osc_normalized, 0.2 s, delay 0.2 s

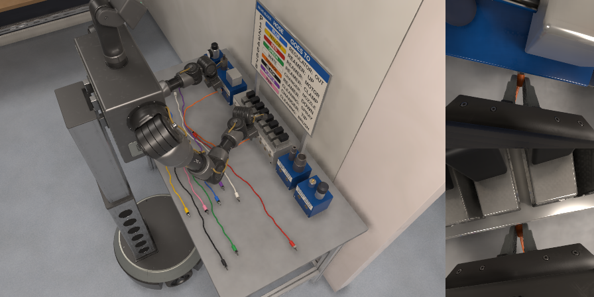R 550 -41 57, 30 2 -95, 0 -100 -2, 14. L 546 306 57, 31 1 -95, 1 -100 0, 14. Base. Camera -51 -906 1437, 26 51 -82, 89 -46 0

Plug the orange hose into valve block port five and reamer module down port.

[0.000, 0.000, 0.000, 0.000, 0.000, 0.000, 0.54, 0.000, -0.006, -0.003, 0.000, 0.000, 0.000, 0.48, 0.000, 0.000, 0.000]
